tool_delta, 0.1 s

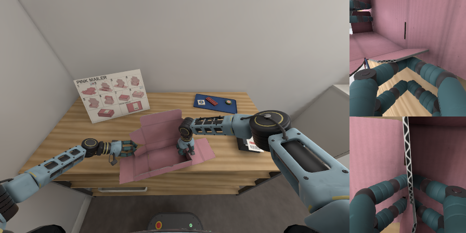R 61 673 333, 1 100 -5, -94 -1 -33, 0, tips 19 -3 128, 19 9 128, -19 6 127, -19 -7 128. L -228 649 333, 78 56 26, -53 83 -19, 0, tips 19 5 131, 19 -7 131, -19 -6 131, -19 6 131. Base. Head 0 48. Camera 1488, 0 74 67, 100 0 0

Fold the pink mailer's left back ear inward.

R500499507501502500500t500519488i500470479m500470478r500531477 L551491524499487492500t500496499i500505498m500504498r500495498 B500500500
